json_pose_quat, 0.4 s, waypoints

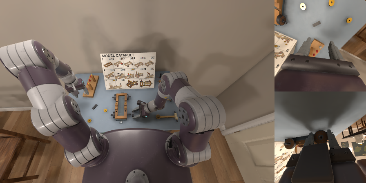R 311 21 26, -4 71 -71, -100 -4 1, 48. L 399 375 171, 0 -1 -100, -36 93 -1, 60. Base. Head 0 57. Camera 12 1 808, 54 0 -84, 0 -100 0
{"right": {"position": [0.311, 0.021, 0.026], "rotation": [0.261, -0.666, 0.641, 0.279], "gripper": 0.048}, "left": {"position": [0.399, 0.375, 0.171], "rotation": [0.002, 0.181, -0.983, 0.003], "gripper": 0.060}, "base": [0.000, 0.000, 0.000], "head": [0.000, 1.001]}

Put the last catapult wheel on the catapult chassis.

{"right": {"position": [0.311, 0.028, 0.026], "gripper": 0.038}}
